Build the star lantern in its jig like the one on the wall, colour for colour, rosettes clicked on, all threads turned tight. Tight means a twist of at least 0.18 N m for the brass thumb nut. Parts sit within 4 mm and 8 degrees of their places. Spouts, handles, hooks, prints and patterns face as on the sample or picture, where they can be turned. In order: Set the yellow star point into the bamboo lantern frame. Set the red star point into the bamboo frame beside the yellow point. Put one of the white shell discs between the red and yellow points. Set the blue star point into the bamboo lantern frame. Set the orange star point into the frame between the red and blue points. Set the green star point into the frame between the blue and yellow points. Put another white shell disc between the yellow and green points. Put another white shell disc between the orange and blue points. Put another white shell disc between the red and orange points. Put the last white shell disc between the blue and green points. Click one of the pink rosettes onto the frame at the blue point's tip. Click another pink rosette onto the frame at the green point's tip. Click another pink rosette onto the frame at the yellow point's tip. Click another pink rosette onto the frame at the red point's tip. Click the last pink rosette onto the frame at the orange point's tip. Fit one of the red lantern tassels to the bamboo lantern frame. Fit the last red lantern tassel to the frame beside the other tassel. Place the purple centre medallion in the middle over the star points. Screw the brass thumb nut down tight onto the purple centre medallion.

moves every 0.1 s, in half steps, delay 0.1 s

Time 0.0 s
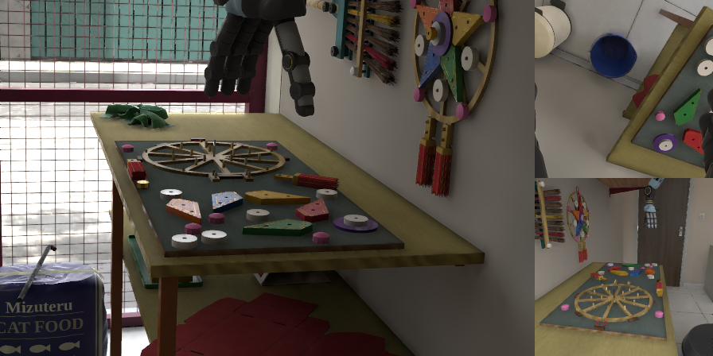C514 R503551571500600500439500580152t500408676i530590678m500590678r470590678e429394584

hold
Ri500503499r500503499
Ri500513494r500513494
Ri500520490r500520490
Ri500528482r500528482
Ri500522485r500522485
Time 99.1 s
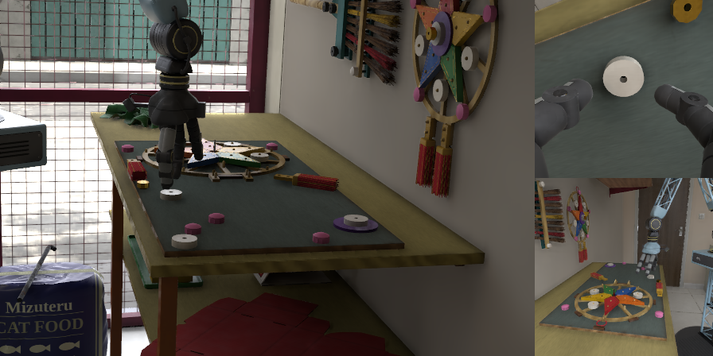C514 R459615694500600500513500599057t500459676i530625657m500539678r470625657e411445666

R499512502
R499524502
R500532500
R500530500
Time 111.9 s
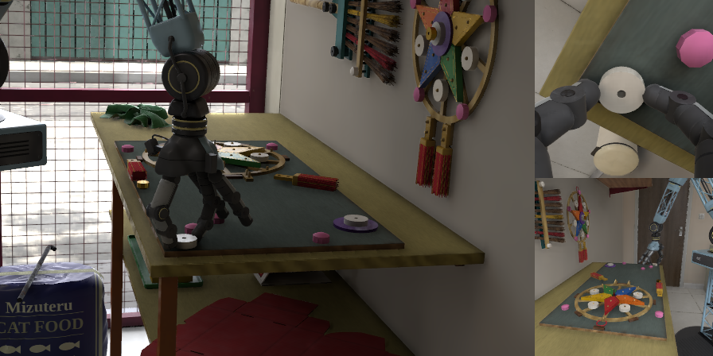C514 R472623620500600500569500572037t500467675i530618663m500528677r470618663e419452634

R499458506i500492506m500484496r500492506
R502434529500504500500i500492505r500492505
R504426557500510500500i500492505r500492505
R508442587500514500500i500492505m500483495r500492505
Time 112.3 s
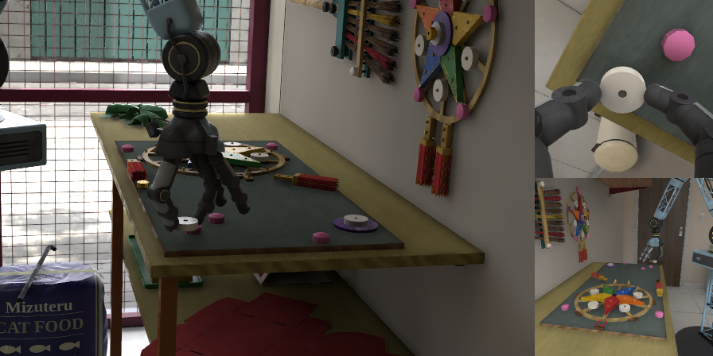C514 R473611626500600500571500570037t500467675i530608670m500528677r470608670e410446640

R509470605500516500500i500492505r500492505
R511490615500518500500i500493504r500492505
R512498618502518501500
R509500619502516501500
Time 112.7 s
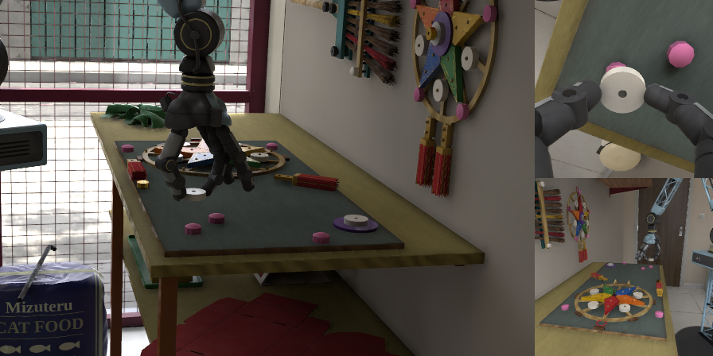C514 R475607648500600500579500561037t500467675i530600675m500528677r470599675e408444652

R510502617502516501500
R510500617500518500500i500498501
R509500619502518501500
R511500620503516499500
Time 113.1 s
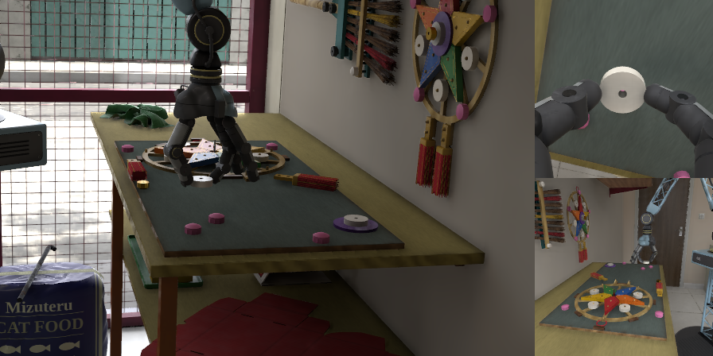C514 R476607672500600500586500551037t500467675i530598675m500528677r470598675e410444662

R512500618503516499500
R510498617501518498500
R510500617500518500500
R510500617502516501500
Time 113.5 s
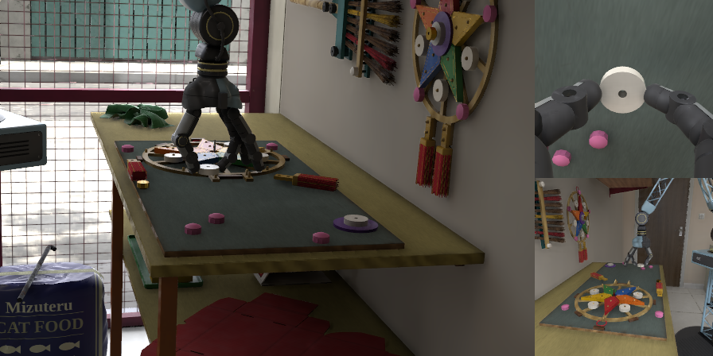C514 R478607696500600500592500540037t500467675i530598676m500528677r470598676e413446673

R511500615502516501500e519514544
R508500616503518499500e518516546
R510500617501518498500e518518552
R511500620501516498500
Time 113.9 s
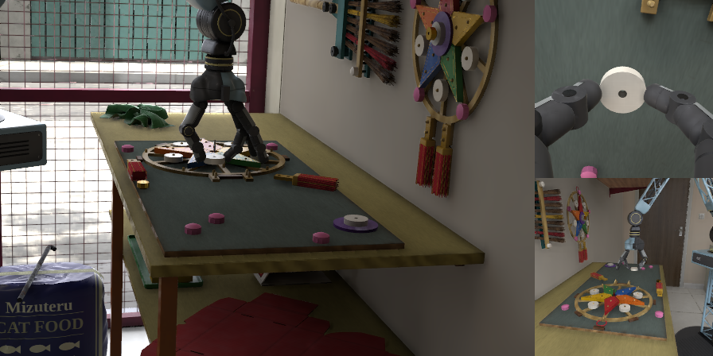C514 R480607720500600500596500528037t500467675i530598676m500528677r470598676e417449683

R510500617502516501500
R510500617502518501500
R511502615503518499500
R510508608501514498500
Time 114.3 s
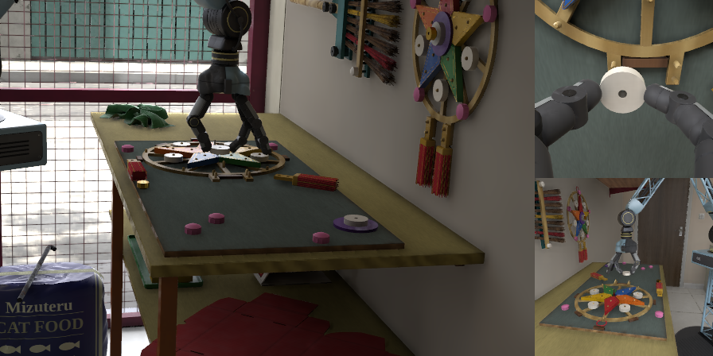C514 R482607744500600500599500516037t500467675i530598676m500528677r470598676e420454696

R507514594501510498500
R505528562500506500500
R503536532502504501500
R502528510503502499500
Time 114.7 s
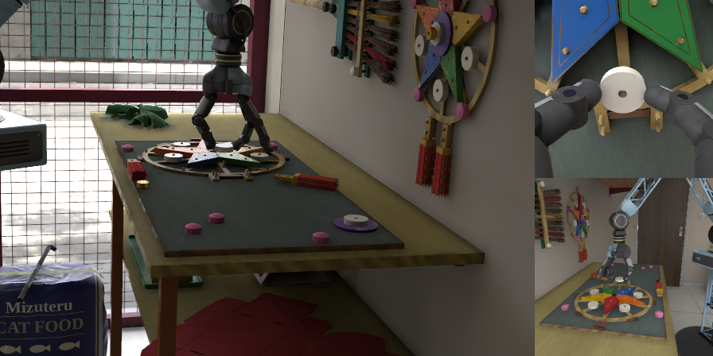C514 R483612758500600500599500511037t500467675i530598676m500528677r470598676e424460705

hold
hold
R499498497
hold
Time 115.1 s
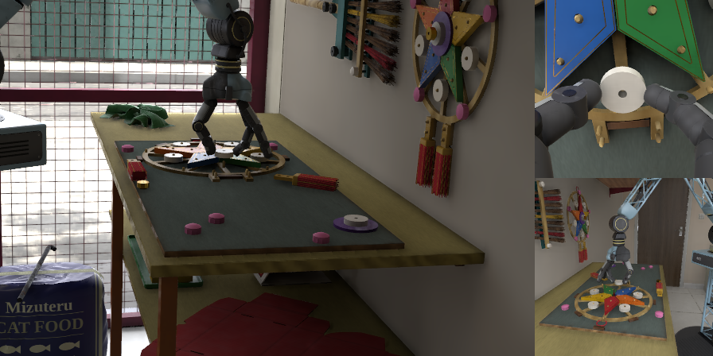C514 R483614758500600501599500510037t500467675i530598676m500528677r470598676e424460706

hold
R500506500
R501512498
R501514498
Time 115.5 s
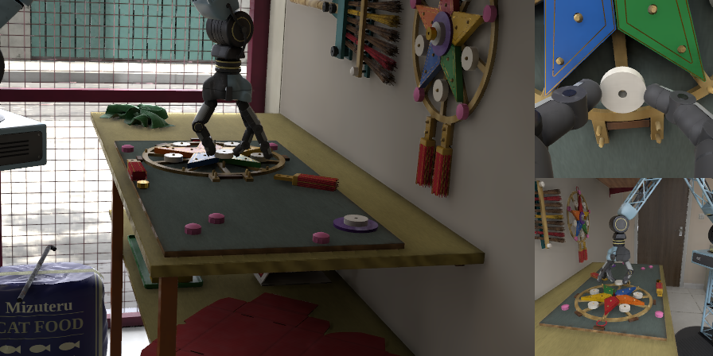C514 R483615758500600501599500510037t500467675i530598676m500528677r470598676e425461706

R500512500
R500514500
R500518500
R500520500
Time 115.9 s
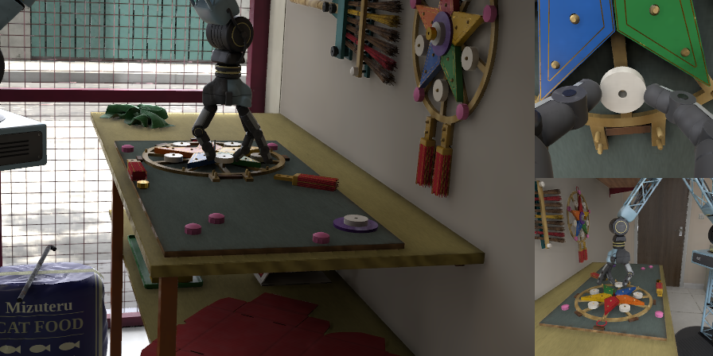C514 R484618758500600501599500510037t500467675i530598676m500528677r470598676e426462707

R498518499
R500512500
hold
hold
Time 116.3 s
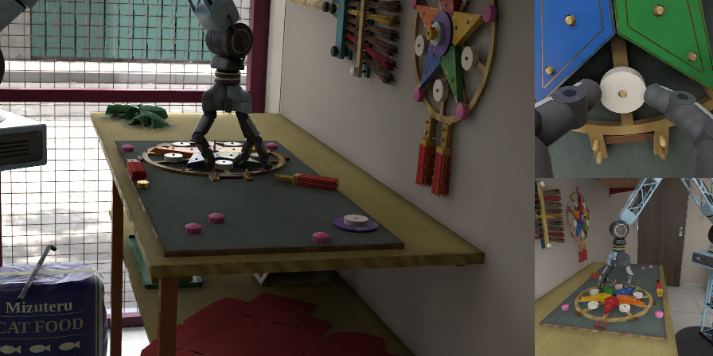C514 R484621758500600501599500510037t500467675i530598676m500528677r470598676e427463708

hold
Rt500509498m500487496
Rt500503499m500495499
Rt500499500m500501500
hold
Rt500499500
Rt500499500m500501500
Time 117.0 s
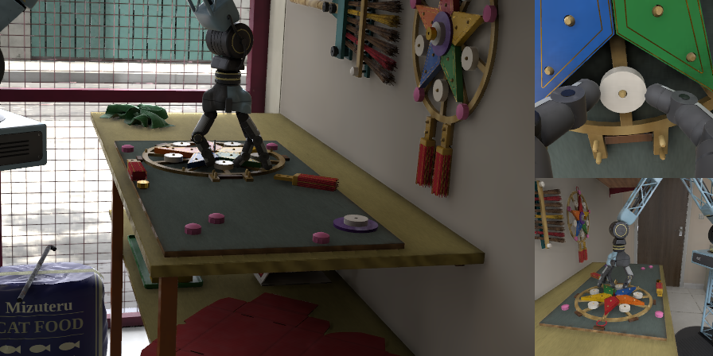C514 R484621758500600501599500510041t500466676i530598676m500530678r470598676e427463708

Rt500497500m500502500
Rt500495500i500509495m500506500r500509495
Ri500516491r500515491
Rt500497500i500516490r500515491
R500496500t500502500i500520485m500498500r500519485
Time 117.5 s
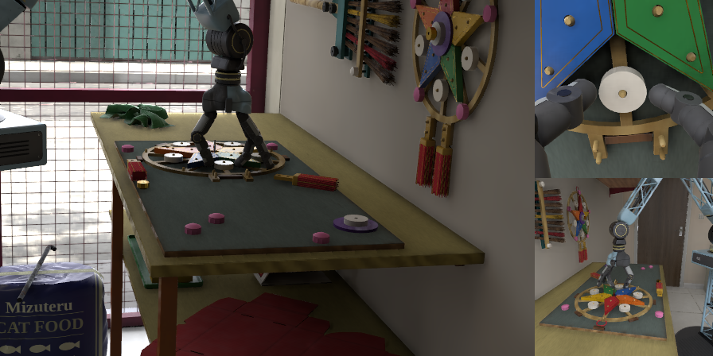C514 R484621758500600501599500510050t500462676i530609670m500535678r470608670e427463708

R498478499t500501500m500499500
R499460493t500504499i500510492m500494499r500508493
R497452459t500501500i500505495m500500501r500505496
R495458421500502500500t500503501m500498501
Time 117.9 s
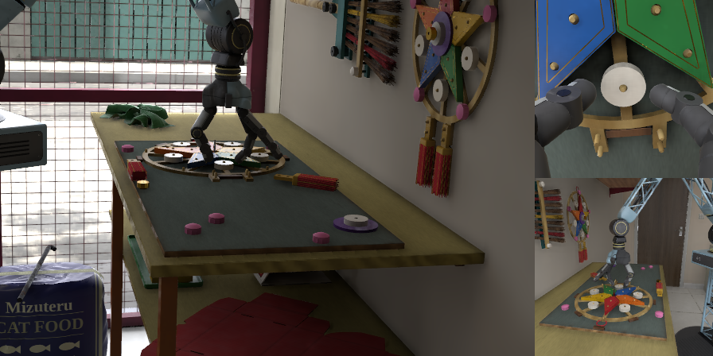C514 R483615757501600501599499510046t500463675i530623658m500533677r470623658e424459704

R492472393500506500500t500504500i500500499m500495499r500499501
R491486386t500500501i500501499m500499500r500499500
R491498386499506502500t500501500m500498500
R492500384499506502500m500502501
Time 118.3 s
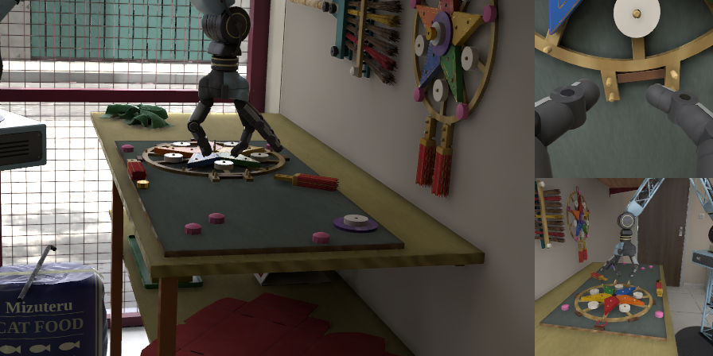C514 R482611736501600501600499508042t500465676i530624657m500530678r470623658e419452692

R490500383497506501500r500502499
R489500385498506499500m500501500
R489500385497506501500
R492500384499506502500
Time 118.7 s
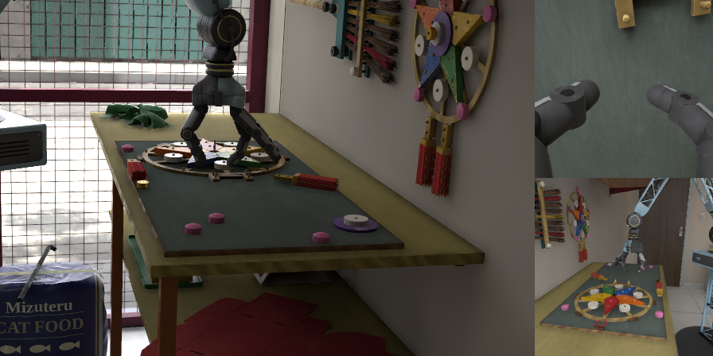C514 R480611712501600501600499503043t500465676i530625657m500532678r470626656e416449682

R492500384499506502500
R492500384500506500500
R491498386498506499500
R489500385498506499500
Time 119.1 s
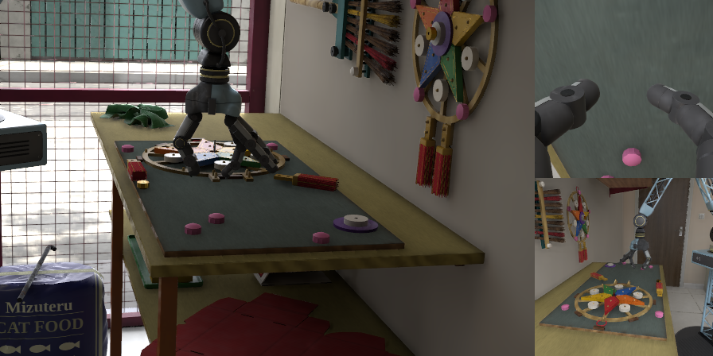C514 R478611689501600501600499499043t500465676i530625657m500532678r470625657e414446671

R491500386499506502500
R489500385499506502500
R492500384498506499500e495498449
R491500386498506499500
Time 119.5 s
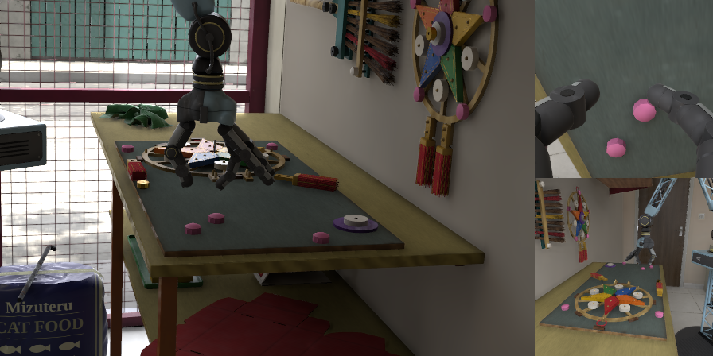C514 R477611665500600501600500495043t500465676i530625657m500532678r470625657e412445661

R491504386500506500500
R492510393499506502500
R494520418
R495526449
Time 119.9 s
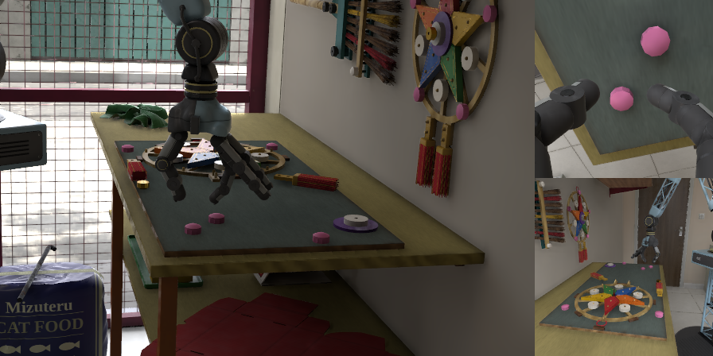C514 R475612643500600501600500491043t500465676i530625657m500532678r470625657e414446652

R499520478
R499508493
hold
hold
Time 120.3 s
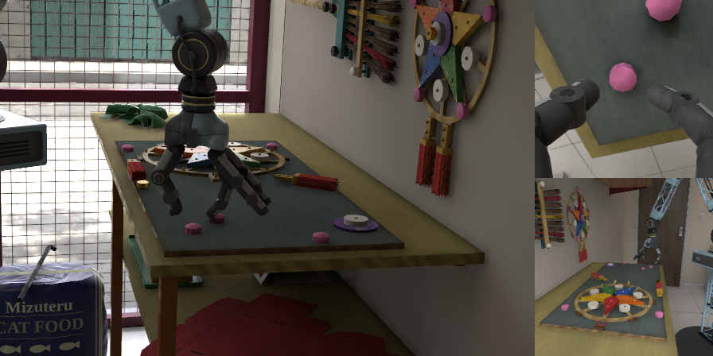C514 R475615638500600501600500491043t500465676i530625657m500532678r470625657e416447651

hold
R502512501
R501524503
R499530502500498500500
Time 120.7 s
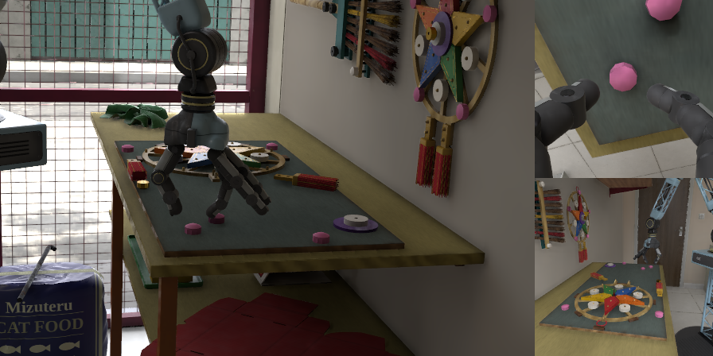C514 R475617638500600500600500491043t500465676i530625657m500532678r470625657e418448650

R498528499
R498524499
R500518500
R500510500
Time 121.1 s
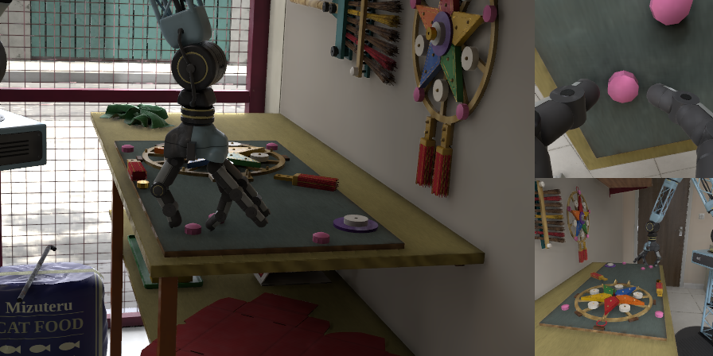C514 R475622638500600501600500492043t500465676i530625657m500532678r470625657e423451649

hold
Rt500502500m500499500
Rt500505500m500495500
Rt500509500m500492500
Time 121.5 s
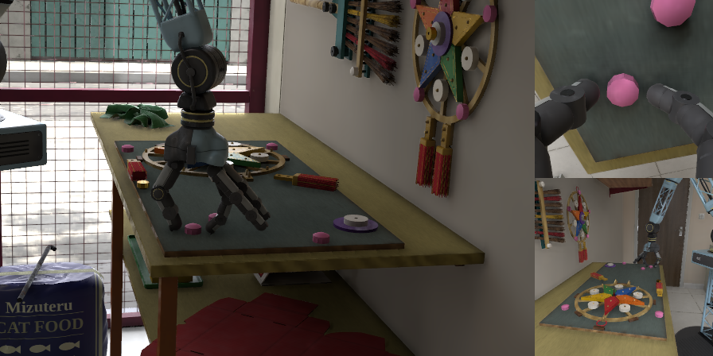C514 R475623638500600500600500492043t500466676i530625657m500532678r470625657e423451649

Rt500512500m500488500
Rt500509500m500492500
Rt500507498i500498502m500493498r500498501
Rt500511496i500494505m500487495r500495505
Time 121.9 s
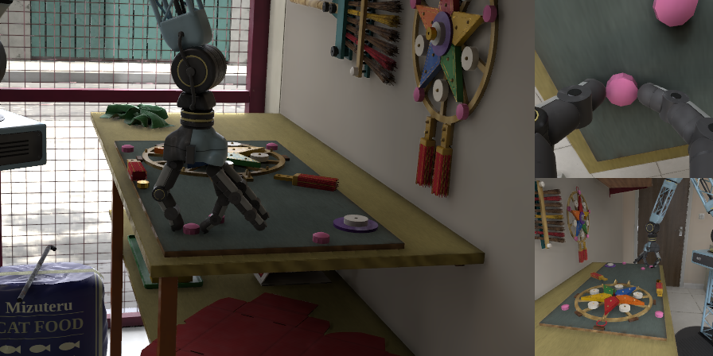C514 R474622638499600501600501491028t500471677i530624657m500523678r470624657e423451649

Rt500515495i500493506m500482493r500492506
Ri500492506m500484494r500492506
R502502501i500492506m500484494r500492506
R502500501i500492506r500492506
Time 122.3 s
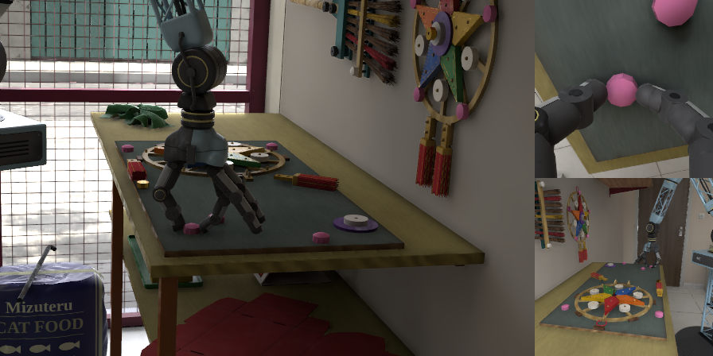C514 R474623638500600500600501491025t500473676i530616664m500521677r470615664e423451649

R502482501i500492505r500492505
R501462507499502497500i500492505r500492505
R496440529501510498500i500492505m500483494r500492505
R493436558500520500500i500492505r500492505
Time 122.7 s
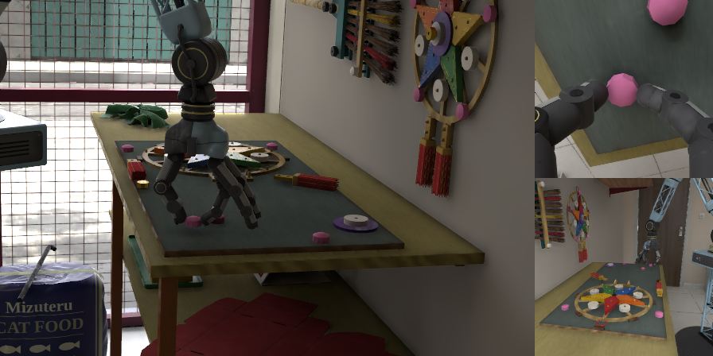C514 R474616641501600500599499489025t500473676i530606670m500521677r470606670e416447652

R489452585500528500500i500492505r500492505
R488474602500532500500i500492504r500493504
R487492609499534502500
R486498610501534503500
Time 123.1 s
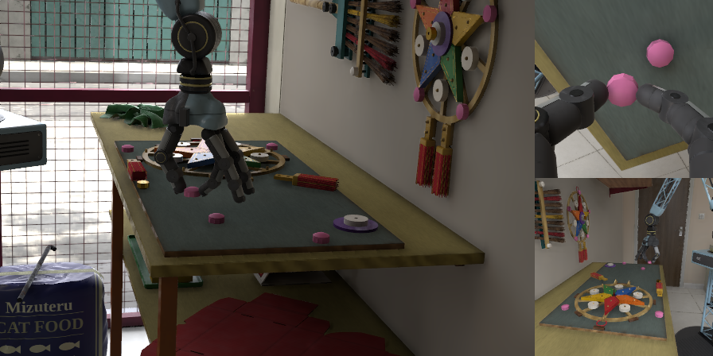C514 R472609660501600500595499468025t500474676i530597675m500522677r470598675e408443663

R486500612502534501500i500497501r500499500
R486500610501534498500
R486500610500534500500
R486500610502534501500r500498500
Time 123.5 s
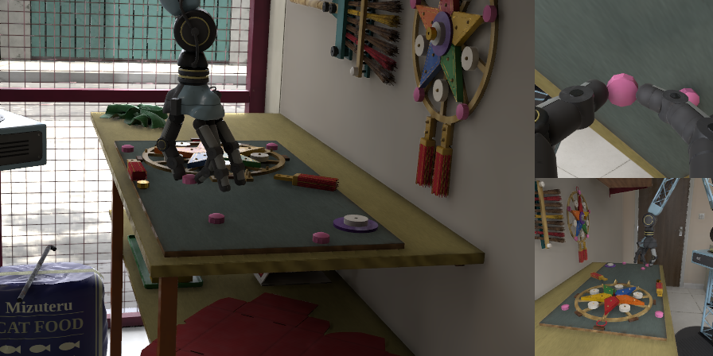C514 R469609682501600499584499446025t500474676i530594676m500522677r470596676e406443674

R486500610502534501500
R486500610502534501500
R486500610500534500500e494506546
R486500610501534498500
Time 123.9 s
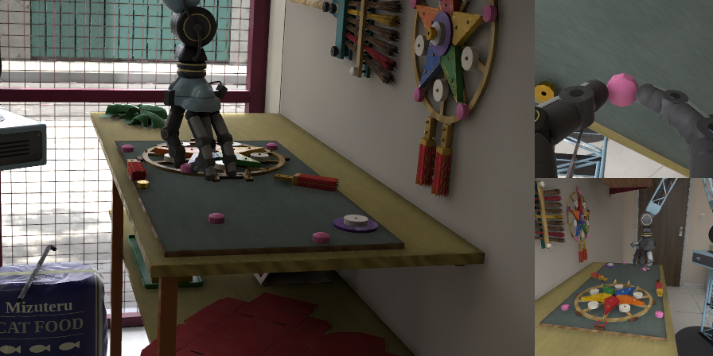C514 R466609705500600499569500427025t500474676i530594676m500522677r470594676e405444685

R486500610503534499500
R486500610502534501500
R486500610502534501500
R485502610500534500500
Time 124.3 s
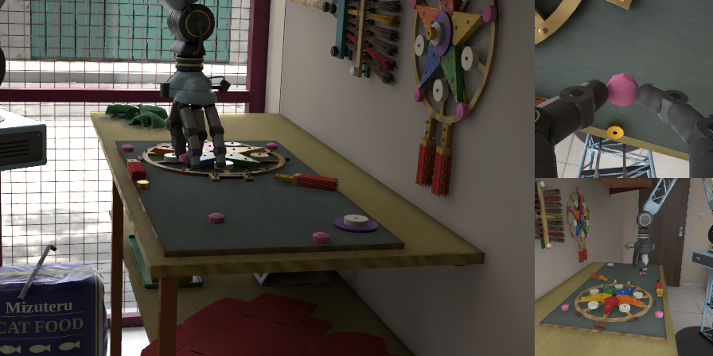C514 R463609727500600500549500413025t500474676i530594676m500521677r470594676e403446696

R487508600501530498500
R491516586503524499500
R495528555503516499500
R497536525
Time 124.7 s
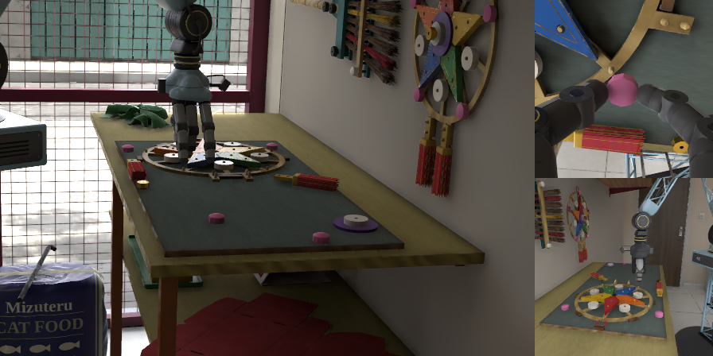C514 R461612745500600500533500406025t500474676i530594676m500521677r470594676e403450707

R499526506
R500510500502500501500
hold
R500500500
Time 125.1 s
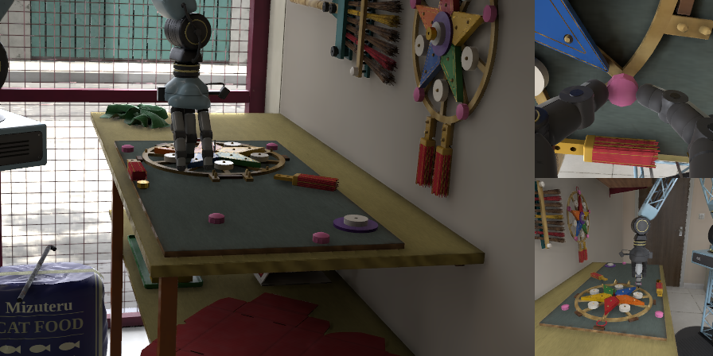C514 R461616746500600500532500405025t500474676i530594676m500522677r470594676e405452709

hold
R500502500
R501508498504500502500
R501512498
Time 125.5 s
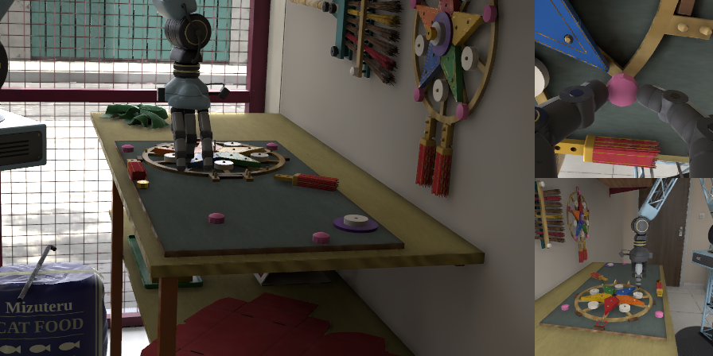C514 R461617746500600501532501405025t500474676i530594676m500521677r470594676e406452709

R502514496
R500514500
R500516500
R500512500
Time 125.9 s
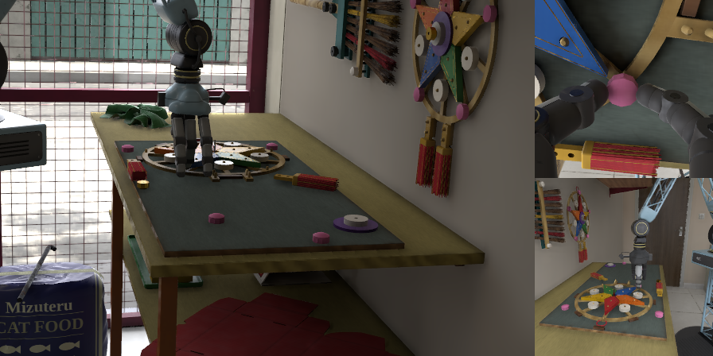C514 R461620745499600502532502405025t500474676i530594676m500522677r470594676e408454710

hold
R500502500
hold
hold
R500506500t500515495i500501500m500479492r500501500
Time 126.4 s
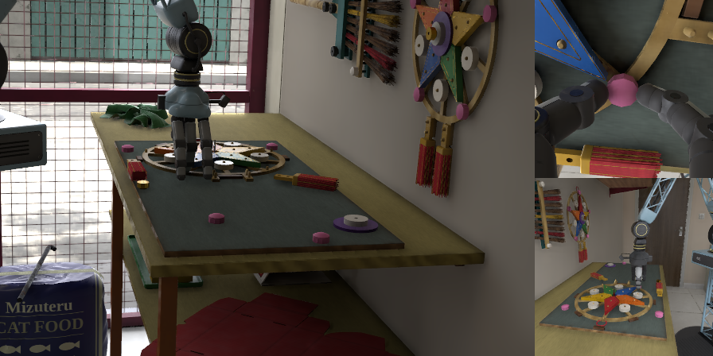C514 R461620745500600502532502405025t500474676i530594676m500522677r470594676e409454710

R500514500t500523491i500502499m500469485r500502500
R500518500i500501500m500467485r500501500
R500520500t500524491m500467485
R500520500t500523491i500499500r500499500
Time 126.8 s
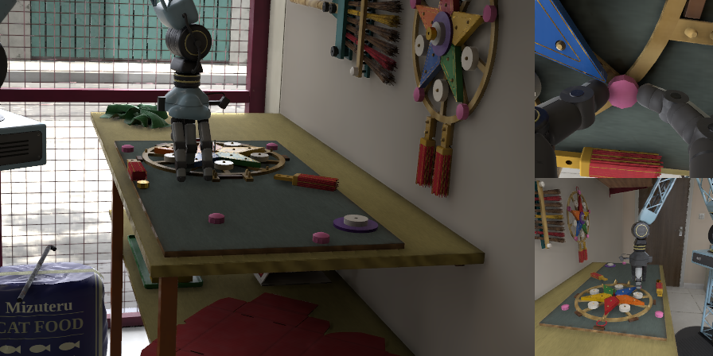C514 R461621746500600502532502405024t500475675i530596676m500522677r470596676e410455711

hold
R501512498
R501506498
R501502498500500500500
R500496500t500518494m500474490
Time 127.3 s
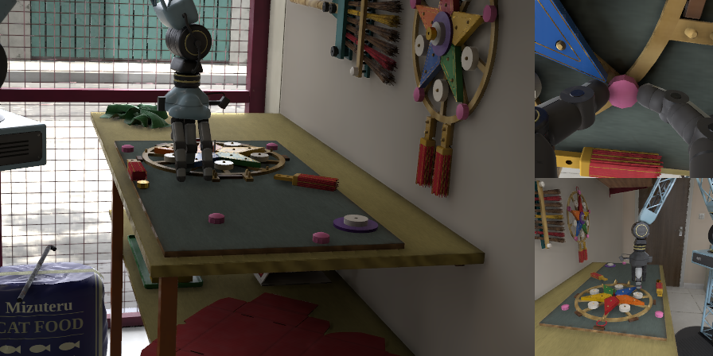C514 R461621746500600502532502405024t500475675i530594676m500522677r470595676e409454710

Rt500506498m500491497
R500498500t500499500m500499500
Rm500500499
Rt500499500m500500499
Rm500500499
Rt500497500i500502499m500503500r500502499
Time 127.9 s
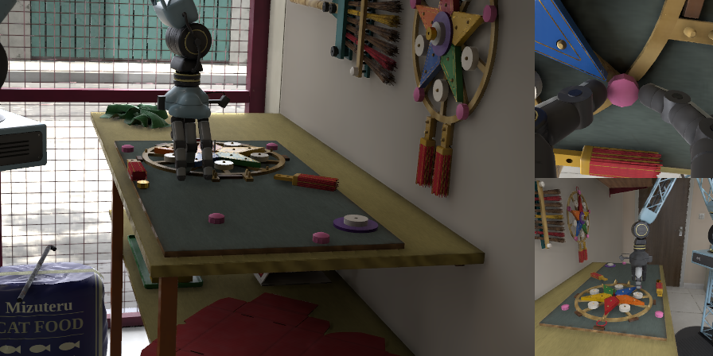C514 R461621746500600502532502405031t500471676i530595676m500525677r470596675e409454710

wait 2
Ri500512494m500502501r500512494
R500496500t500498500i500516491m500503501r500520489
R501480498t500497500i500521487m500505500r500520488
R502462492t500497500i500518488m500504500r500516489
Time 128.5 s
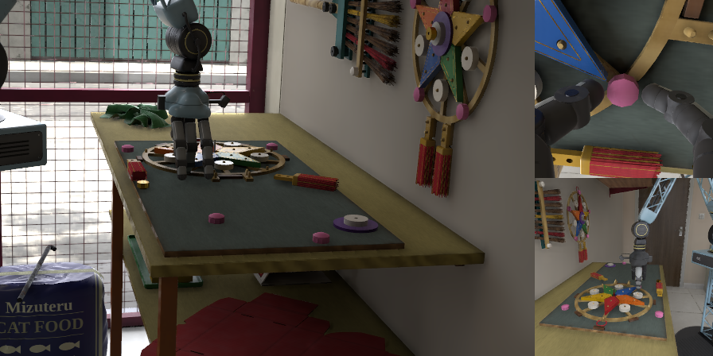C514 R461620746500600502532502405036t500469676i530607669m500528678r470611668e408453709

R509452462500496500500i500513491r500510492
R517456431500490500500i500507494
R527472404500486500500r500504497
R528488396500486500500i500501498
